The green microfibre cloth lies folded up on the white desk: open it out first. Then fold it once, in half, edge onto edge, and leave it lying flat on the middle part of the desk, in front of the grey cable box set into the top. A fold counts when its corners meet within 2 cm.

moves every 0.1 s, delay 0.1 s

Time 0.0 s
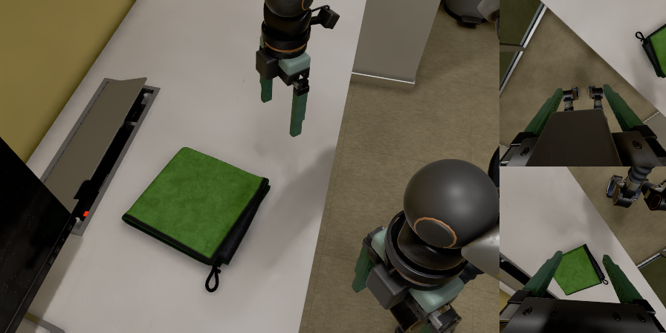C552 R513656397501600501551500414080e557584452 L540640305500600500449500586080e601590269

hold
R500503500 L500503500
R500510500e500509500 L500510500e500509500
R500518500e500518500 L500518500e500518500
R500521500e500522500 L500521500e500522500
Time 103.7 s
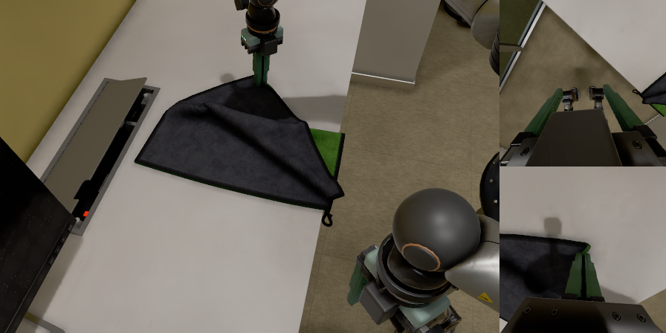C552 R506699465500600500589500546004e574618469 L540649305500600500449500586080e601600269

R497483498
R497480498
R497482499
R497489499
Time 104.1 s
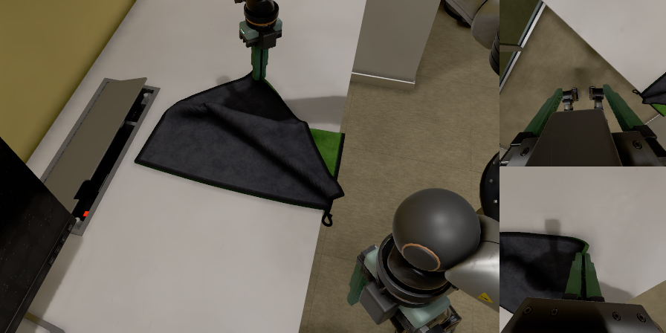C552 R505693464500600500589500546003e575618469 L540649305500600500449500586080e601600269

R499496500
hold
R500500500
R499499499
R497491496497497502500
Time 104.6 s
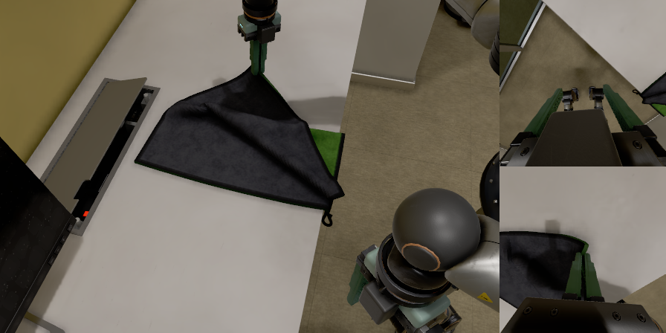C552 R505691464500600500589500546003e574618469 L540649305500600500449500586080e601600269

R494482492493494503500
R491474489490491504500
R487469485489489504500e496504499
R483468480491488504500
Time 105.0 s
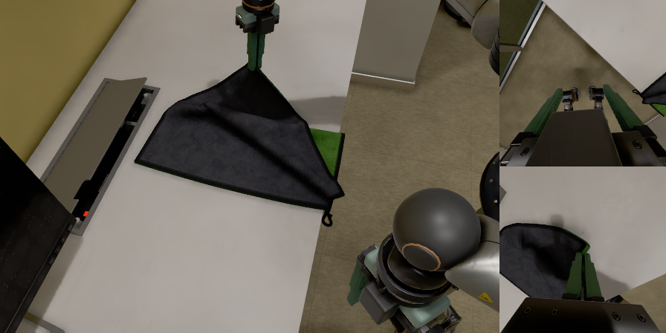C552 R501682460496599489584509554003e574619469 L540649305500600500449500586080e601600269

R479469475493487504500
R474471471496486504500
R471475468499486504500
R468481465501487503500
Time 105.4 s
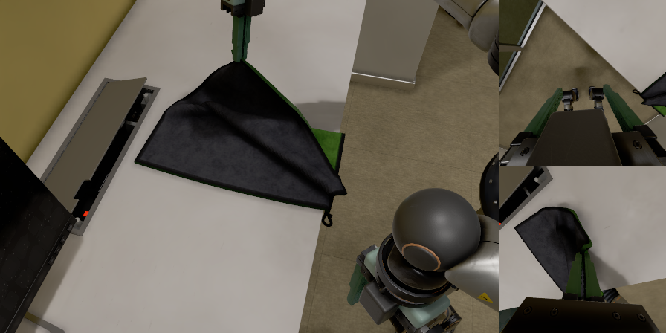C552 R492669449494597479571519568003e564619464 L540649305500600500449500586080e601600269

R466487464503487502500
R465493463506486501500e461496466
R465499463507486502500e463494463
R467505465508487502500e468494462
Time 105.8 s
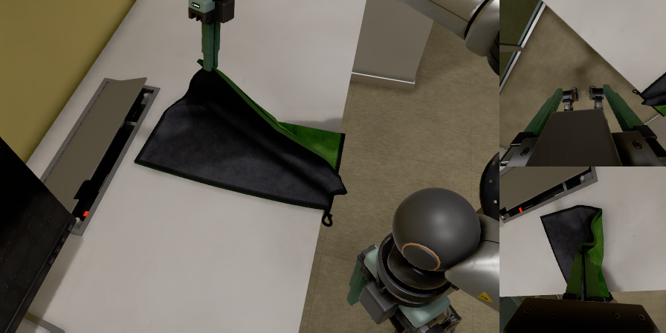C552 R479664435495598482557518580003e552618454 L540649305500600500449500586080e601600269

R469509469510488503500
R473512473512489504500
R477516476513490506500
R479519480513491507500
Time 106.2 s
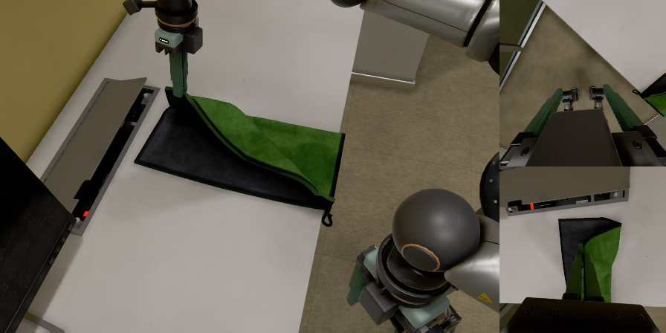C552 R465668420493600497539505592003e538617435 L540649305500600500449500586080e601600269

R481520482513492508500
R484520485514493507495
R486519487516495506500
R488520489517497505500
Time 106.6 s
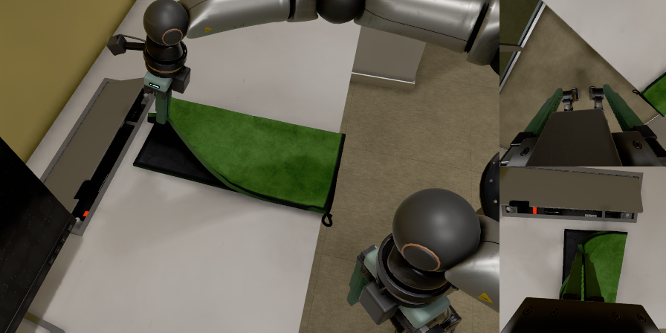C552 R458677413481597516528490595002e535620427 L540649305500600500449500586080e601600269

R489521491517497505500
R491519493514497505500
R493515494511498504500
R496508496507499502500
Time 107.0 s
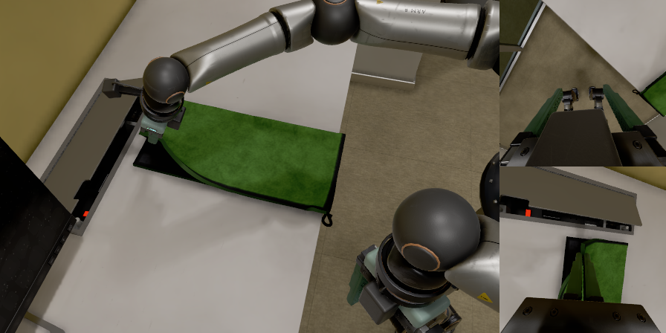C552 R454684409474590535525472593002e533623420 L540649305500600500449500586080e601600269

hold
R500500501
hold
hold
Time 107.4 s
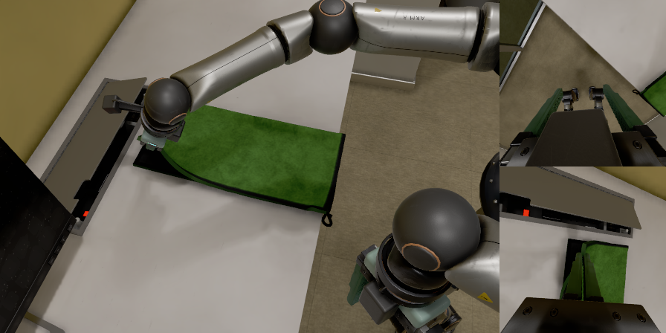C552 R453686408472587540525467591002e532624417 L540649305500600500449500586080e601600269

R498507498503499502500
R495513497505498504500
R494517496507497505500
R495517497507498505500
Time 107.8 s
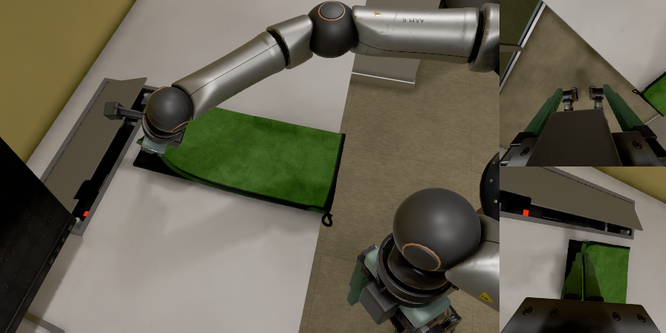C552 R452689408469585542525464590002e532625416 L540649305500600500449500586080e601600269

R496516496506498504500
R497512498504498503500
R498507499
hold
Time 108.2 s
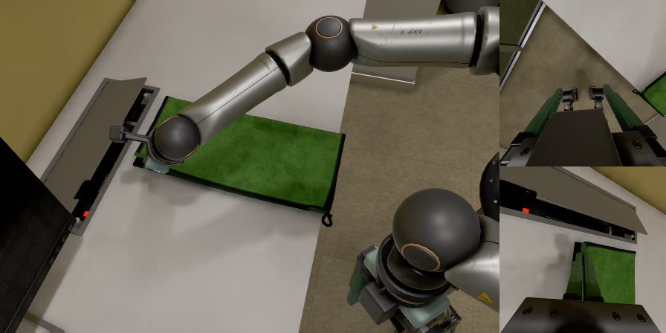C552 R450696406462579548524459588002e532629412 L540649305500600500449500586080e601600269

R500501500501500500500
hold
hold
hold
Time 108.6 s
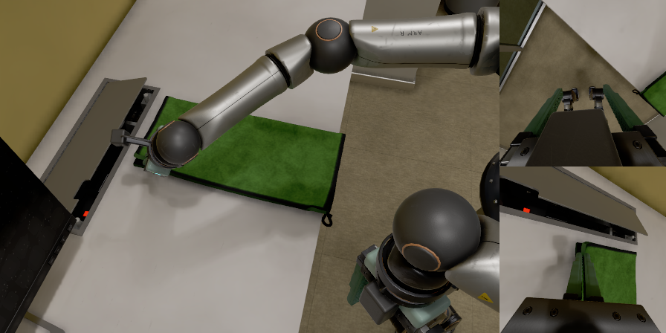C552 R450696406461578549524458587002e532629412 L540649305500600500449500586080e601600269

R500499500500500500512
R500499500500500500524
R499499499
R499498498
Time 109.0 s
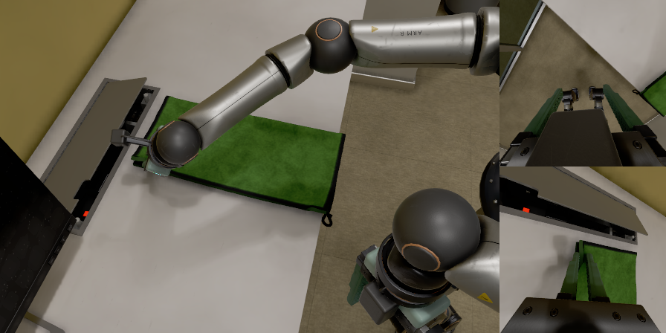C552 R450696406461578549524458587022e532629412 L540649305500600500449500586080e601600269

R499497496
R499495495
R499488493
R499480491499500500500
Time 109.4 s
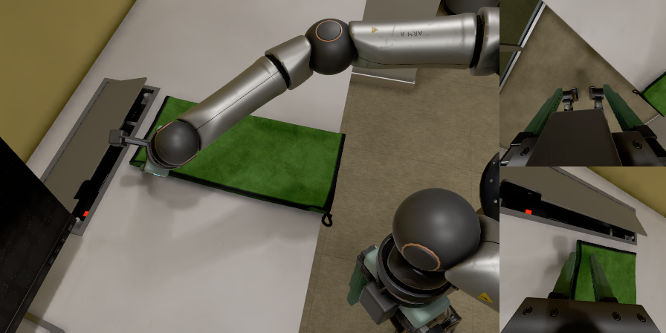C552 R449695405461578549524458587026e531629410 L540649305500600500449500586080e601600269

R502479493495500498500
R507484499490501495500
R511489503486502492500
R514491505484503491500
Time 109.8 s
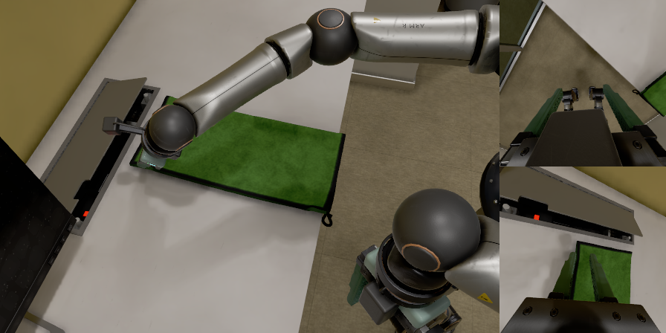C552 R451687403466585541523466591026e532624415 L540649305500600500449500586080e601600269

R514491504484503492500
R514492505484502492500
R515493504484502491500
R516494504484502491504
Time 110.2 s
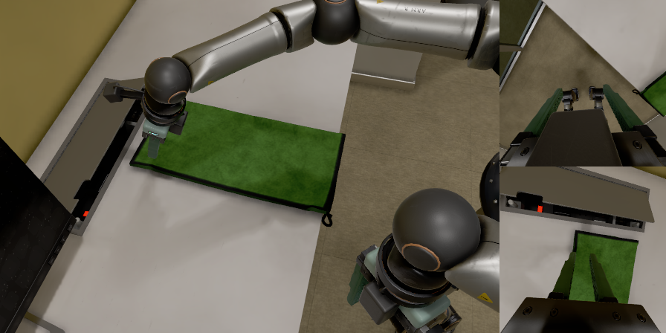C552 R457683405479596520524485596026e534622424 L540649305500600500449500586080e601600269

R517495503486502493500
R520497504489501494515
R525500502494500495500
R530503501498500495519
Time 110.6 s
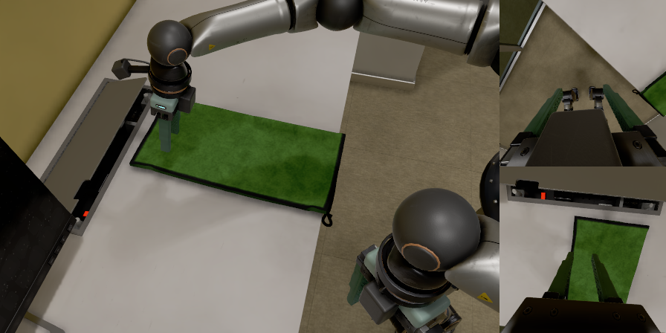C552 R465681406490599503525500597043e538622433 L540649305500600500449500586080e601600269

R534505500499499496500
R534506500499499496519
R534507500499499496500
R533508499499499496513
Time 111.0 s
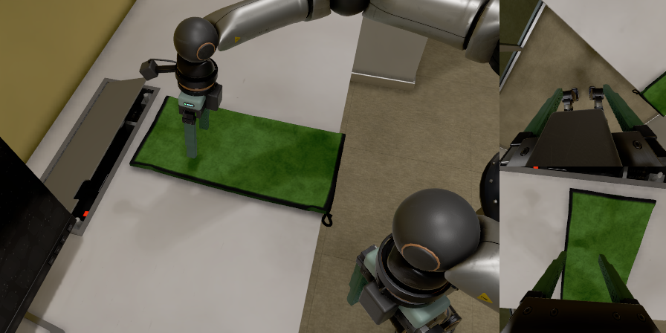C552 R480683407496600501524500597071e544622444 L540649305500600500449500586080e601600269

R527506499499500497500
R520505500499500498500
R510503500
R503501500500500499500
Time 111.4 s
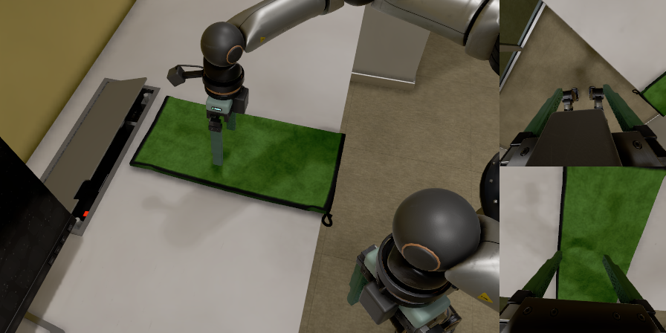C552 R490686407499600500523500597080e548623449 L540649305500600500449500586080e601600269

hold
hold
R500509500
R500518500500500499500
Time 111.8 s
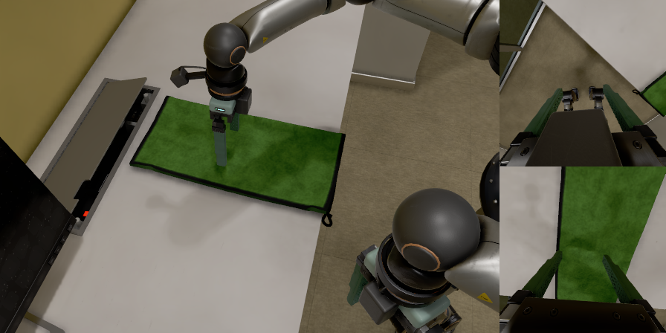C552 R490686407499600500524500597080e548623449 L540649305500600500449500586080e601600269

R500524501
R499525500
R500522500
R500518500
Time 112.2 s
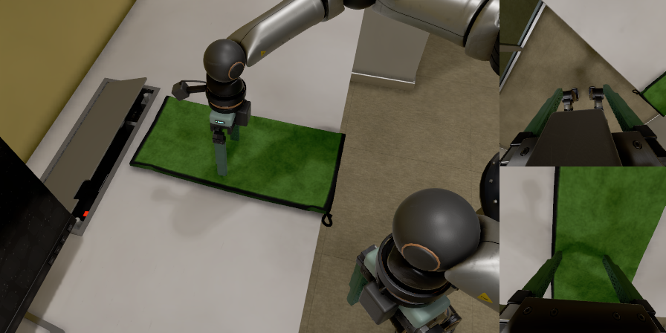C552 R490695407501600500524500597080e547625448 L540649305500600500449500586080e601600269

R500510500
hold
hold
hold
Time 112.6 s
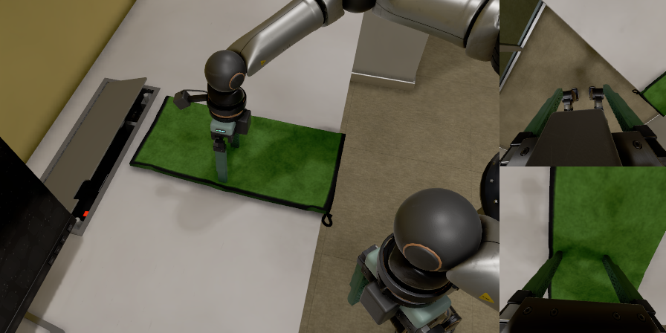C552 R490699407500600500524500597080e547626448 L540649305500600500449500586080e601600269

R497503494
R493503487e491499489
R490503482
R489502481
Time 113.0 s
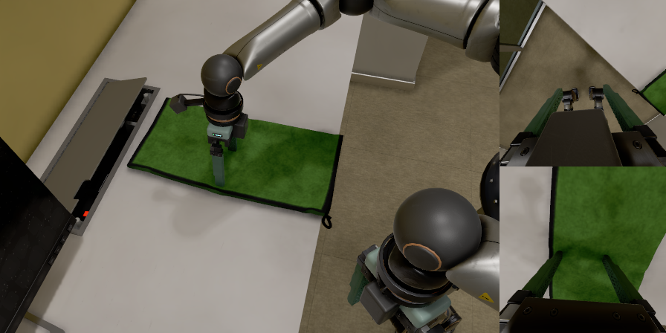C552 R489699403500600500524499597080e545626445 L540649305500600500449500586080e601600269

R490502481
R490502480
R489502480
R490501482
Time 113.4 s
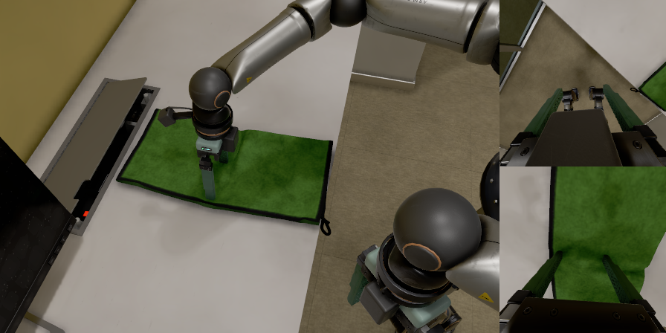C552 R484699395501600501524499597080e540626438 L540649305500600500449500586080e601600269

R493495488
R497490495
R499491498
hold
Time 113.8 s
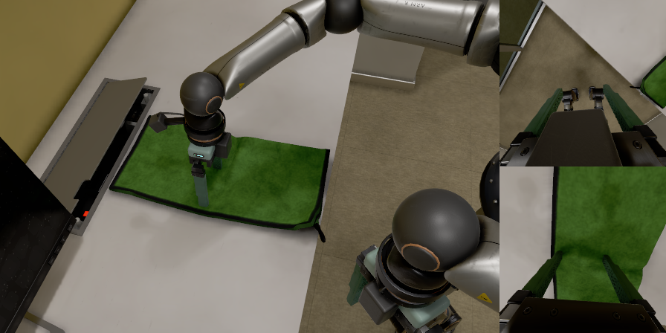C552 R482696391500600500524500597080e538626434 L540649305500600500449500586080e601600269

hold
hold
R501487500
R504475499
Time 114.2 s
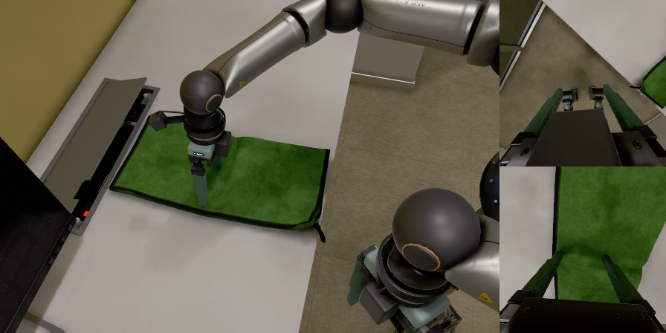C552 R482694391500600500524500597080e538626434 L540649305500600500449500586080e601600269

R515469492
R528471485500500500495
R533478484
R531487484500500499481
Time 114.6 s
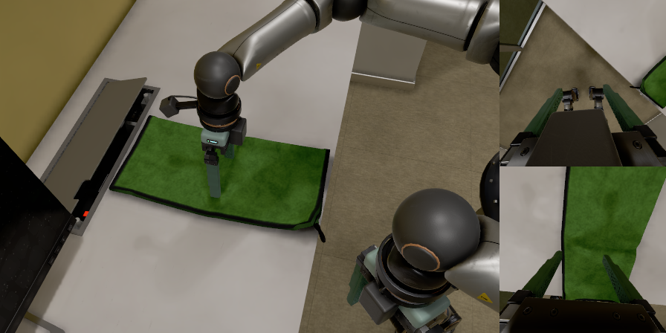C552 R492682386499600500524500597075e540622439 L540649305500600500449500586080e601600269

R529495485
R527499486500500499481
R526502486
R526504486499500499481
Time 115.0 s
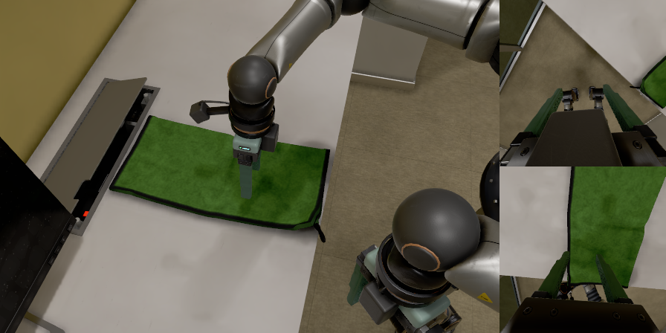C552 R503681381500600500524500597048e541622440 L540649305500600500449500586080e601600269

R527504486
R526504486500500500481
R526504486e499499499
R526504487500500500488e499497499
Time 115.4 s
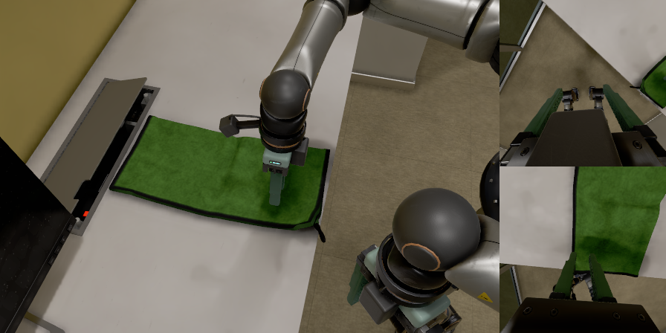C552 R516683375500600500524500597019e542622441 L540649305500600500449500586080e601600269

R522503489
R516502491
R509501495
hold
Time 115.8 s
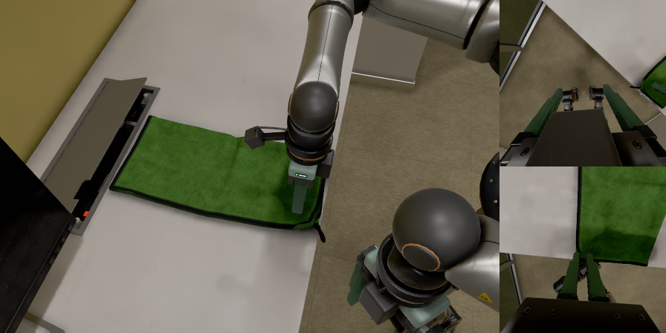C552 R523684371500600500524500597012e541622440 L540649305500600500449500586080e601600269

hold
hold
hold
R500503504500499499512
R500507507500498500526
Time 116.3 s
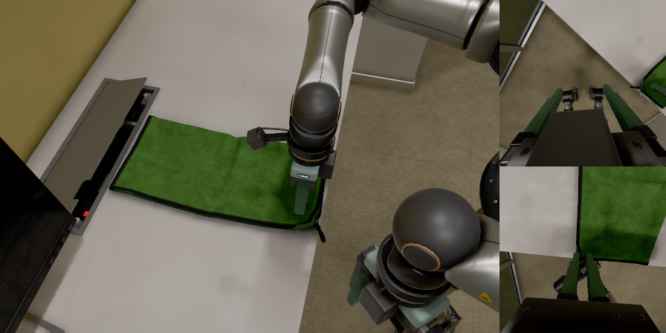C552 R523684371500600500524500597012e541622440 L540649305500600500449500586080e601600269

R500508508
R500508509500499500530
R500508509
R501508508500499500525
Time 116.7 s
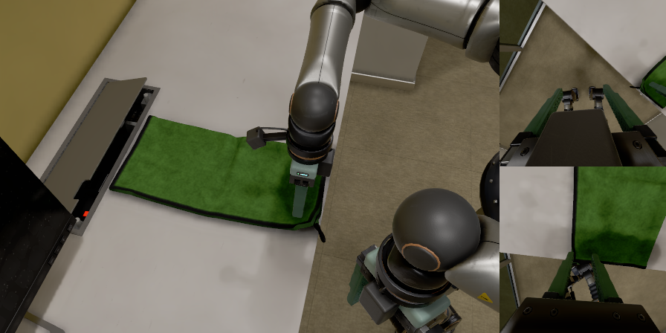C552 R523687374500600500522500598039e543623443 L540649305500600500449500586080e601600269

R501507509500498500500
R500508509500498500520
R500508507
R500509506500499500507
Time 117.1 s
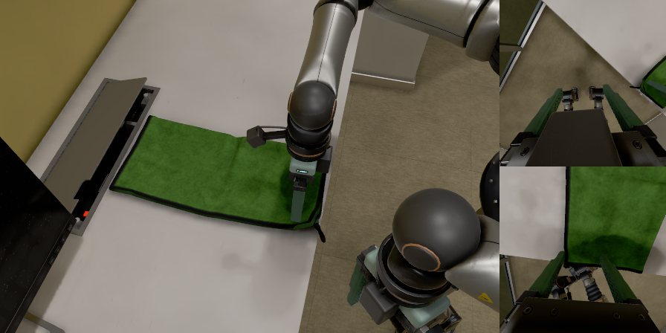C552 R523690379501600500520500598077e545623446 L540649305500600500449500586080e601600269

R501513505
R500517504
R500518503
R500517501
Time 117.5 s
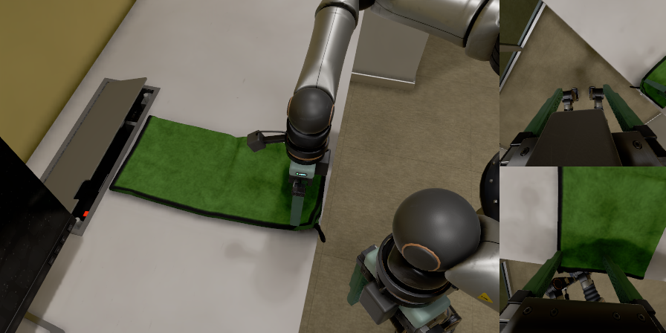C552 R523695380501600500519500598080e546625447 L540649305500600500449500586080e601600269

R500510500
hold
hold
hold
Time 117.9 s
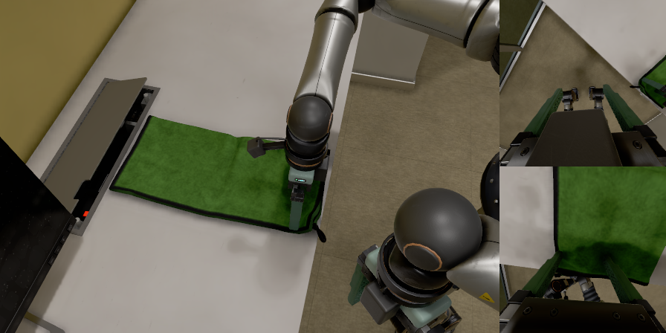C552 R523699381500600500519500598080e546626447 L540649305500600500449500586080e601600269

R495504497499501500500
R489503494499503500500
R486503492499504500500
R486503492499504500500
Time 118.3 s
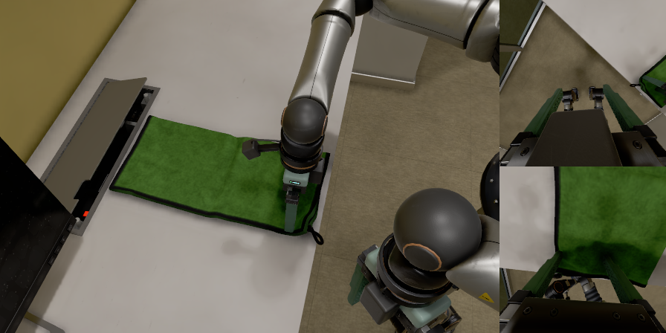C552 R520699379501600501522499598080e544626444 L540649305500600500449500586080e601600269

R487502492499504500500
R488502493499503500500
R492502495499502500500
hold
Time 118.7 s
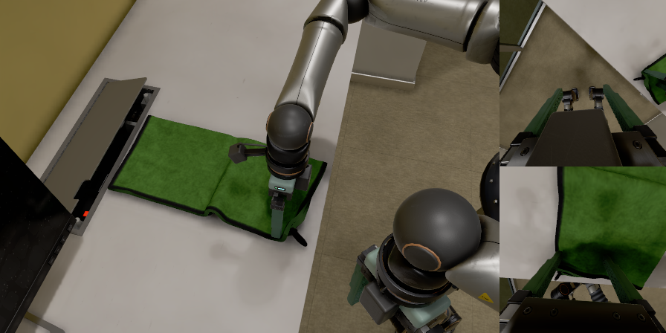C552 R516699376501600500526499596080e542627441 L540649305500600500449500586080e601600269

hold
hold
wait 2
R501502506
R503502512
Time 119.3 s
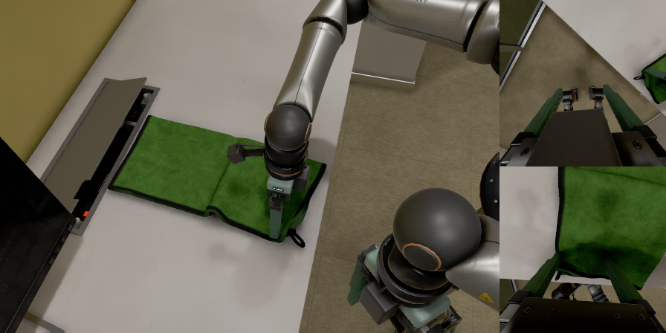C552 R515699377501600500527500596080e542627441 L540649305500600500449500586080e601600269

R505503516
R507503514500500500500
R509503508500499500500
R512503501500498500500
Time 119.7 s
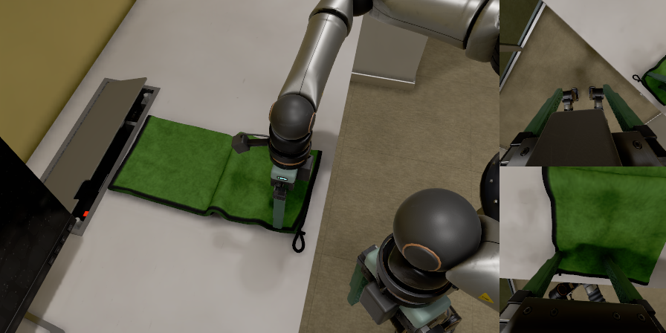C552 R517699381501600500526500596080e545626445 L540649305500600500449500586080e601600269

R513502497500498500500
R512502496500498500500
R508503497
hold
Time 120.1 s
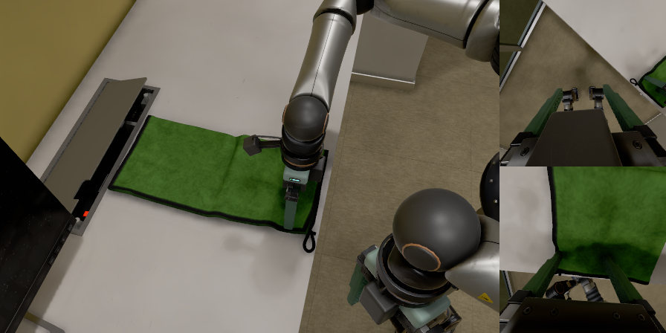C552 R522699381500600501523499597080e546626446 L540649305500600500449500586080e601600269

R502502499499500499500
hold
hold
R501501496
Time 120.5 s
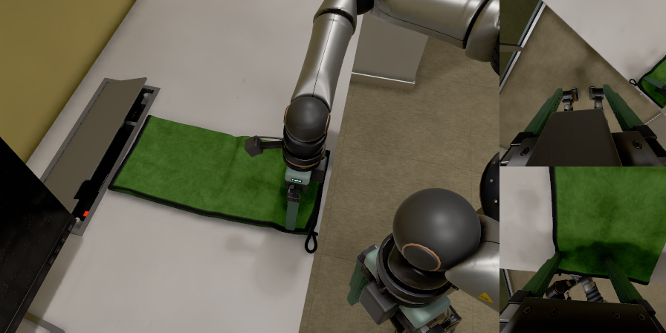C552 R522699380500600500523499597080e546626446 L540649305500600500449500586080e601600269

R501500493
R500495494
R500490498
R500492499
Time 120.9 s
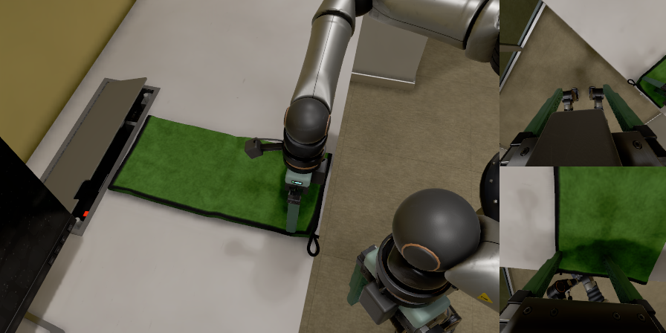C552 R522697379501600500523500597080e545626445 L540649305500600500449500586080e601600269

hold
hold
hold
R500488501
R500476502
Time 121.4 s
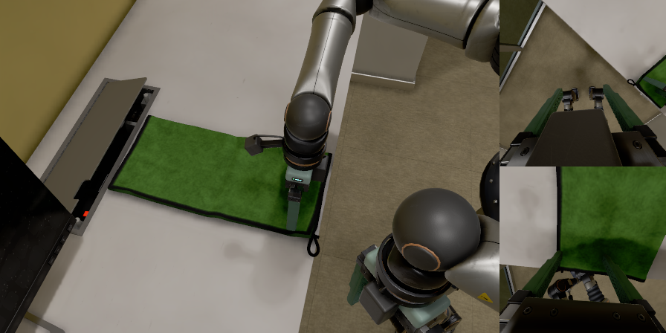C552 R522694379501600500523500597080e545625445 L540649305500600500449500586080e601600269

R501465506501500503500
R501459511502500505500
R502455514502500506500
R502455516502500507500
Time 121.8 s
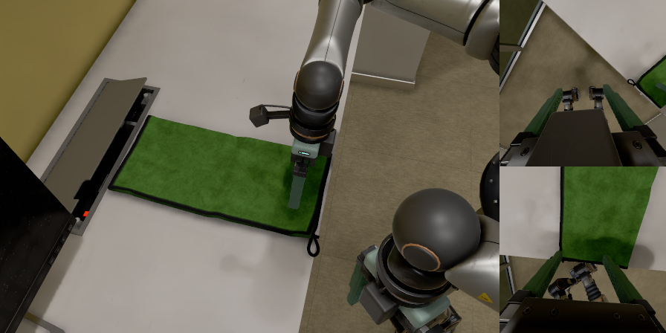C552 R522680382495600501523500597080e547622448 L540649305500600500449500586080e601600269

R502455516502500507500
R501459515502500506500
R501469511501500504500
R501481507501500503500
